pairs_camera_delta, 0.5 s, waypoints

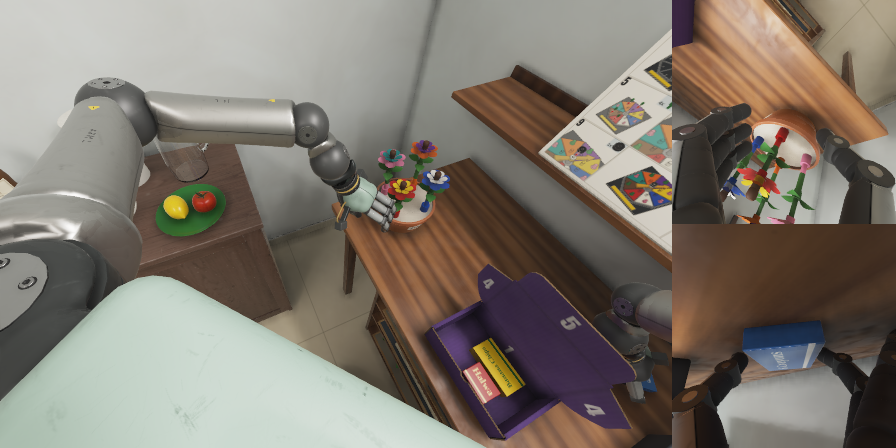R 689 348 641, 64 60 48, 33 -78 54, 73, tips 0 -48 145, 23 102 130, 0 42 147, -23 103 129. L 92 -19 710, 45 45 78, -79 -21 58, 69, tips 0 44 145, 23 -42 146, 0 -42 147, -23 -42 147. Base. Camera 1501, 0 -58 -81

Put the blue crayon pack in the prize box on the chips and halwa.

R: position x=+1 y=+1 z=+2 rotation rx=+0.7 ry=+0.0 rz=-0.1 grip=-23 thumb thumb_x=+0 thumb_y=+7 thumb_z=+0 index index_x=+0 index_y=+1 index_z=-1 middle middle_x=+0 middle_y=-9 middle_z=+0 ring ring_x=+0 ring_y=+1 ring_z=+0 | L: position x=+1 y=+0 z=+0 grip=+1 thumb thumb_x=+0 thumb_y=+0 thumb_z=+0 index index_x=+0 index_y=+0 index_z=+0 middle middle_x=+0 middle_y=+0 middle_z=+0 ring ring_x=+0 ring_y=+0 ring_z=+0 | base forward=+0 left=+0 turn_left=+0.0
